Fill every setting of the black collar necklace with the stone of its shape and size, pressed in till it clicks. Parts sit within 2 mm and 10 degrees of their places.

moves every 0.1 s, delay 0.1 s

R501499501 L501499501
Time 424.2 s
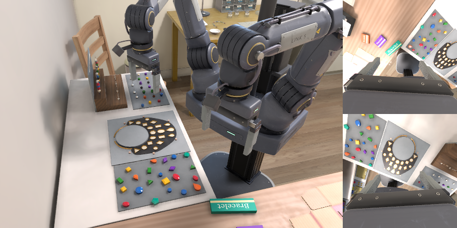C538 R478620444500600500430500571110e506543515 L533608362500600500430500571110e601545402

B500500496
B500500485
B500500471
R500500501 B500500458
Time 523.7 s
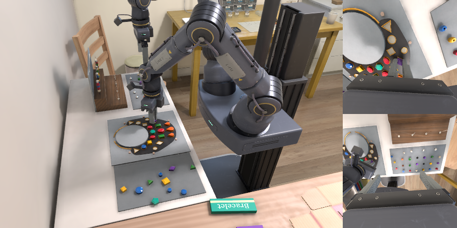C538 R472620501500600500475500597110e532543548 L483672459500600500536500593014e525559422

L501508500
L501511500
L501514500
L501514500
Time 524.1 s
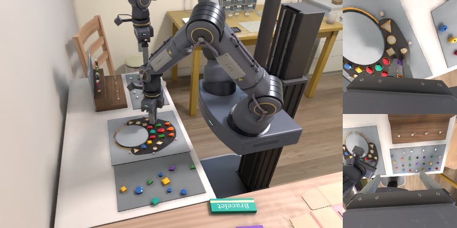C538 R473620501500600500475500597110e532543548 L483673459500600499536501593014e524559422

hold
hold
L501506500500500499513
L501500500
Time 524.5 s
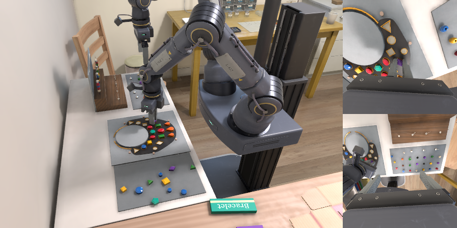C538 R472620501500600500475500597110e532543548 L483673459500600500536500593014e524559422

L501499500
hold
hold
L501498500
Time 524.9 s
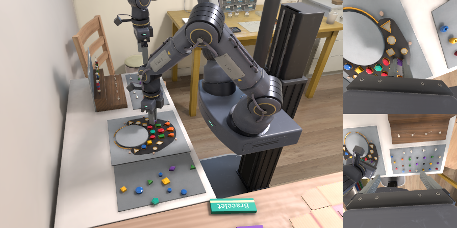C538 R472620501500600500475500597110e532543548 L483673459501600500536500593014e524560422

L501493500
L501487499
L503484493500499500500
L506483485500498500500
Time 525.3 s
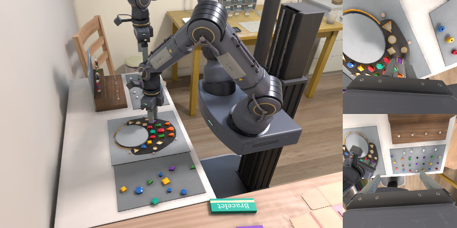C538 R472620501500600500475500597110e532543548 L483669458501600499535500594027e527557420

L510488471500496500500
L514496457500494500500
L517500448500492500500
L518500445500492500500
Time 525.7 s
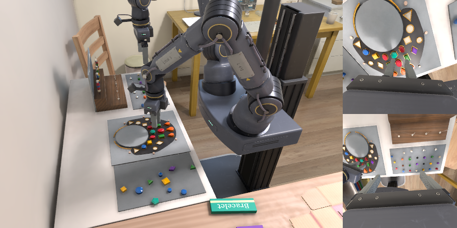C538 R472620501500600500475500597110e532543548 L488666441500600500527500596027e536553411

L519500442500492500500
L519500442500492500500
L518500444500492500500
L518501444499492500500
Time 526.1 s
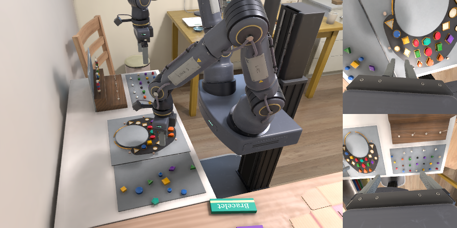C538 R472620501500600500475500597110e532543548 L495666419500600500517500599027e545551402

L517501449499492500500
L514501458500494500500
L509501472500496500500
L505501486499498500500
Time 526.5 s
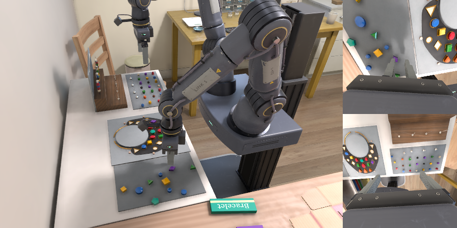C538 R472620501500600500475500597110e532543548 L502667397500600501506499600027e555550395

L502500495
hold
hold
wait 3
L500499501
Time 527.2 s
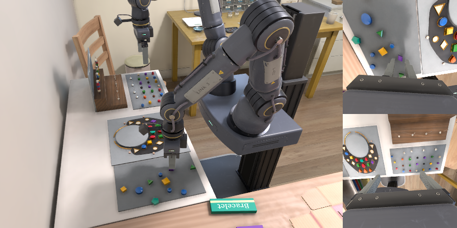C538 R472620501500600500475500597110e532543548 L502667396500600500506500600027e555550395

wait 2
L501500501
hold
L501502501
L501505500
L501508500
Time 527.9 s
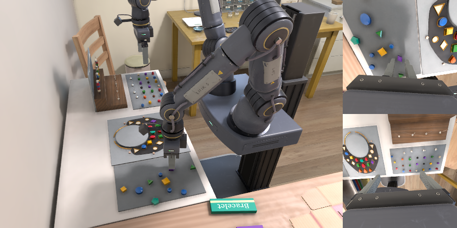C538 R472620501500600500475500597110e532543548 L502668396500600500506500600027e554551394

L501509500
L501509500500499500500
L501509500
L501506501
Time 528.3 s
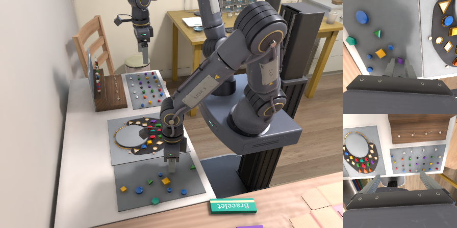C538 R472620501500600500475500597110e532543548 L502673396501600500505500600027e551552394

L500503501
L500501500
L501500500
hold
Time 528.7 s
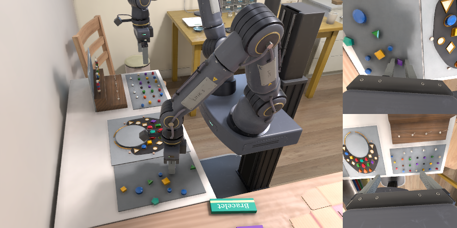C538 R472620501500600500475500597110e532543548 L502674396501600500505500600027e550553394

hold
L500499500500500500474
hold
hold
L501500501
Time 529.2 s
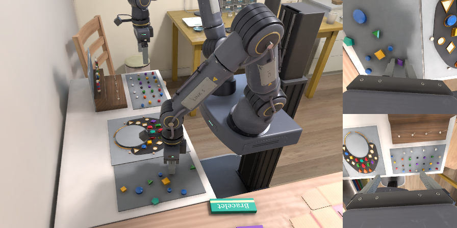C538 R472620501500600500475500597110e532543548 L502674396501600500505500600027e550553394

hold
hold
hold
hold
L501493500
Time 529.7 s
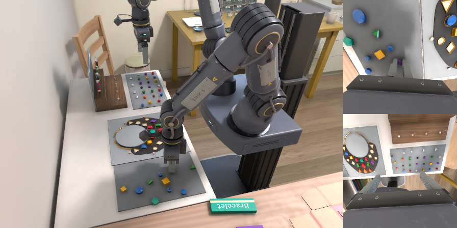C538 R472620501500600500475500597110e532543548 L502674396501600500505500600014e550553394

L501487501
L498483506500502500500
L496483514500504500500
L491488527500507500500e499499504
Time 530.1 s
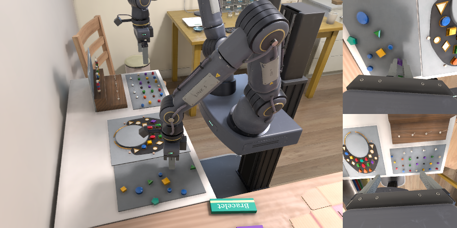C538 R472620501500600500475500597110e532543548 L501668398501600500507500600014e553550395

L486495539500511500500e487502506
L483500546500513500500
L482501549501513500500
L484504545501512500500
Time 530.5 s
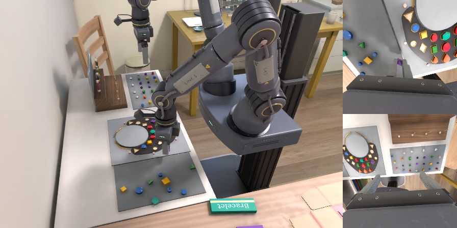C538 R472620501500600500475500597110e532543548 L495666415501600500523500597014e545552400

L488506534500509501500
L493508521500506501500
L498509509
L500508502
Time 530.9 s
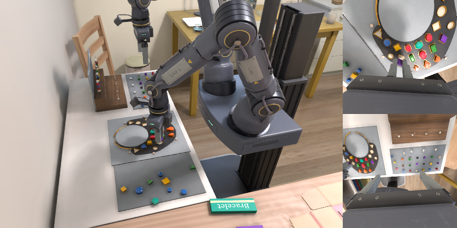C538 R472620501500600500475500597110e532543548 L490669428501600499535500594014e538554404

L501505500
L501502500
hold
hold
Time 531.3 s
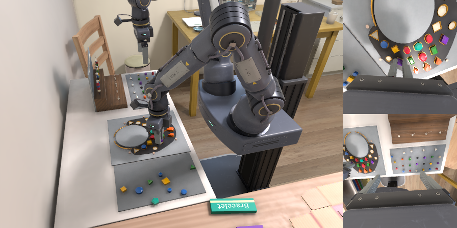C538 R472620501500600500475500597110e532543548 L490672428500600500534500594014e537555404

hold
hold
hold
L501499499
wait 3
L501501500
L501502500
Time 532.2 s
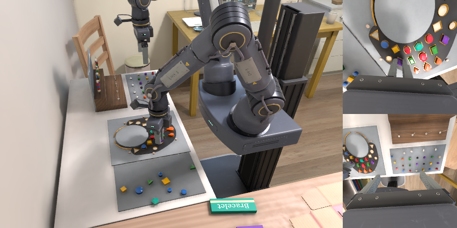C538 R472620501500600500475500597110e532543548 L490672428500600500534500594014e537555404

L501502500
L501503500
L501505501
L501507501
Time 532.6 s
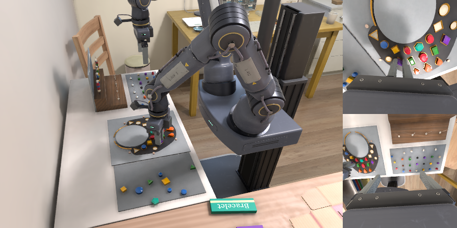C538 R472620501500600500475500597110e532543548 L490673428500600500534500594014e536555404

L501511500
L501514500
L501514500
L501513500
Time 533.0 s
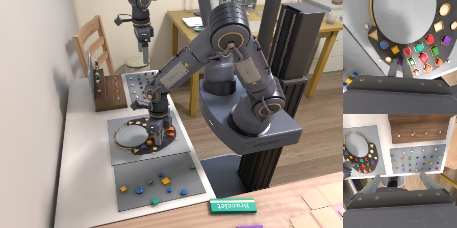C538 R473620501500600500475500597110e532543548 L490673428500600499534501594014e535556404

hold
hold
L501506500500500500510
L501501500500500500507
L501500500
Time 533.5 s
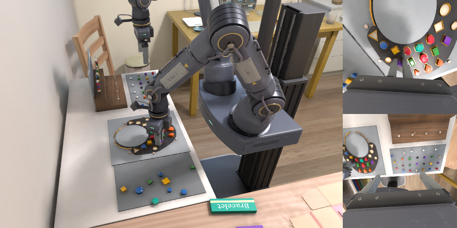C538 R472620501500600500475500597110e532543548 L490673428500600500535500594014e536556404

L501499500
L501499500500500500500
hold
L501495500
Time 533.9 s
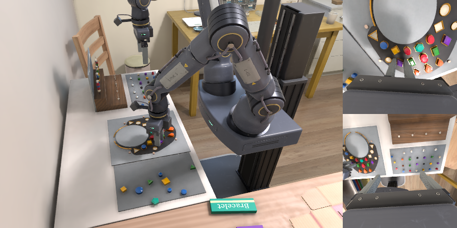C538 R472620501500600500475500597110e532543548 L490673428500600500535500594021e536556404

L501490500
L501491500
L502495500
L502498500
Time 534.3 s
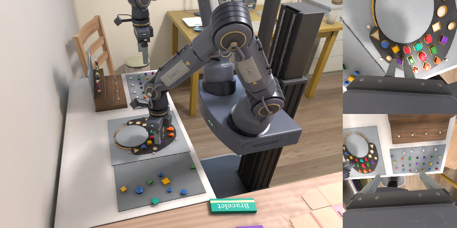C538 R472620501500600500475500597110e532543548 L490670428500600500535500594021e538554404

hold
hold
L501500500500500500480
hold
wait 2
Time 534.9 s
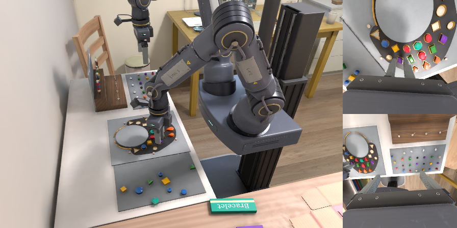C538 R472620501500600500475500597110e532543548 L491670428500600500535500594019e538554404

hold
hold
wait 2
L500501500
L500504500
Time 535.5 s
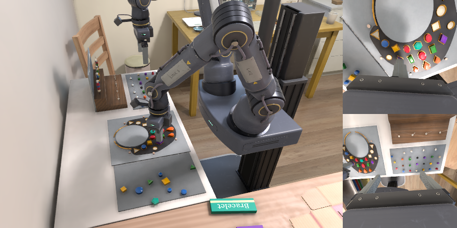C538 R472620501500600500475500597110e532543548 L491670428500600500535500594000e538554404

L501507500
L501509500
L501513500
L502517500
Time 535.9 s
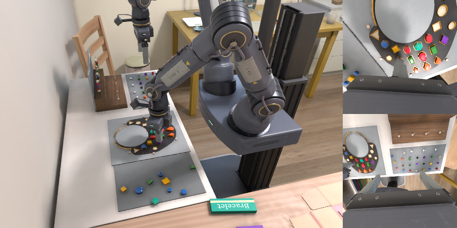C538 R473620501500600500475500597110e532543548 L490671428500600500535500594000e537555404

L502517500
L502515500
L502506500
L502497500
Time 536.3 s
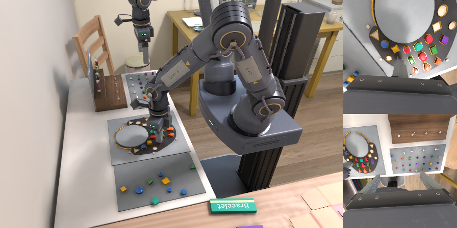C538 R473620501500600500475500597110e532543548 L490671428500600499535501594000e537555404

L502495500
hold
hold
hold
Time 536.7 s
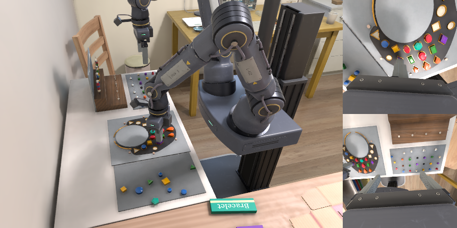C538 R472620501500600500475500597110e532543548 L491670428501600500535500594000e538554404

L500496500500500500529
L501492499
L503490495500498500500
L506490487500496500500
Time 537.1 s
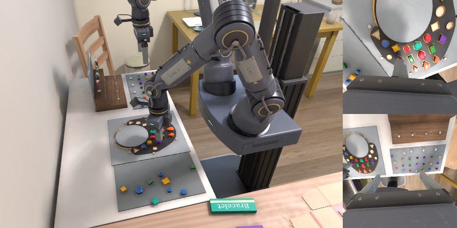C538 R472620501500600500475500597110e532543548 L491668428501600500534500594000e540553403

L511494474500492500500
L515497462500488500500
L519499454500486500500
L521500451500485500500
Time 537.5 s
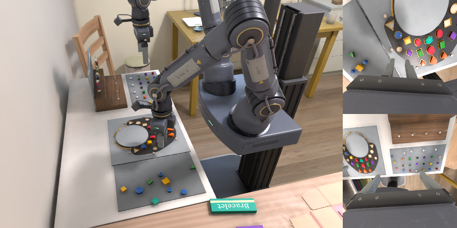C538 R472620501500600500475500597110e532543548 L494666417501600500523500597029e546551400

L520500450500484500500
L520500450500484500500
L520500449499484500500
L520501451499485500500
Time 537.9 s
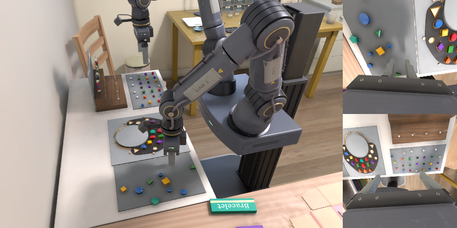C538 R472620501500600500475500597110e532543548 L504666392501600500497500600029e558550393

L518501456500486500500
L515501462500488500500
L510501476499492500500
L506501488499496500500
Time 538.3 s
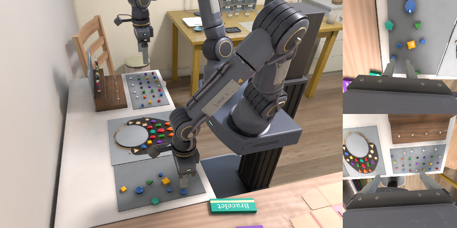C538 R472620501500600500475500597110e532543548 L511667374500600500477500597029e561550390

L503500496
hold
hold
hold
hold
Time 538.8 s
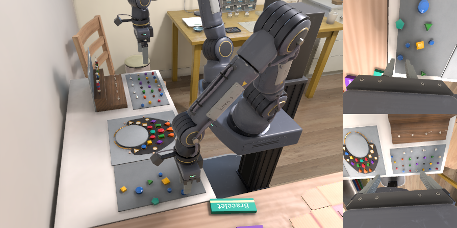C538 R472620501500600500475500597110e532543548 L512667372501600500475500597029e562550390

hold
L500500502
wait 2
L501499500
hold
L501502500500502500500
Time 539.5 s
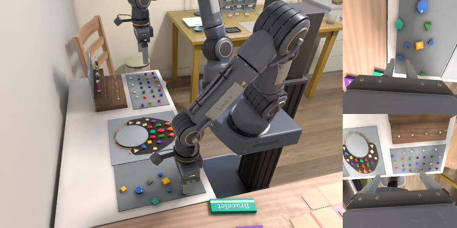C538 R472620501500600500475500597110e532543548 L512667373501600500475500597029e561550390

L501505500500505500500
L501507501500506500500
L501509501500506500500
L501510500500504500500
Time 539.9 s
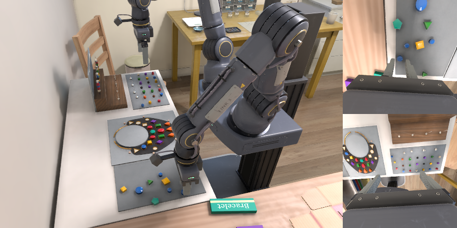C538 R472620501500600500475500597110e532543548 L512670373501600500482500598029e560552389

L501509500500502500500
L501506500500501500500
L501503500
hold
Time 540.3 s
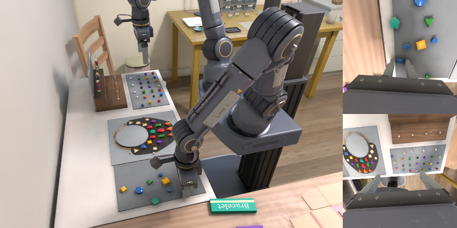C538 R472620501500600500475500597110e532543548 L512673373501600500485500599029e558553388

hold
hold
L500499501500500500471
hold
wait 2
